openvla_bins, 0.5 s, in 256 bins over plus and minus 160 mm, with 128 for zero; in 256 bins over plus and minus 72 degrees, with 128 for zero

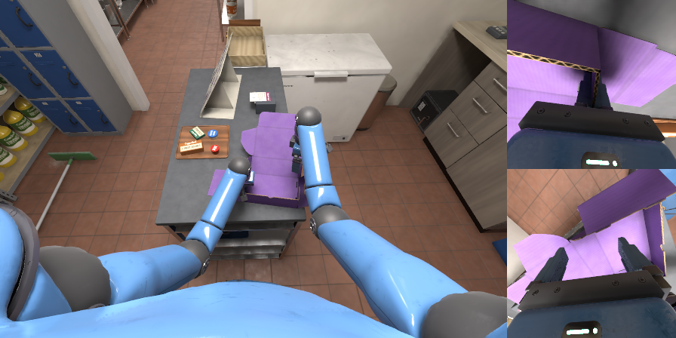R 185 -36 844, 7 54 84, -43 78 -46, 94. L -42 66 937, 2 32 95, -100 -7 5, 6. Base. Camera 837, 0 -55 -83

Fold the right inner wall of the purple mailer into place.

132 134 158 123 117 104 254 128 128 128 128 128 128 0 128 128 128
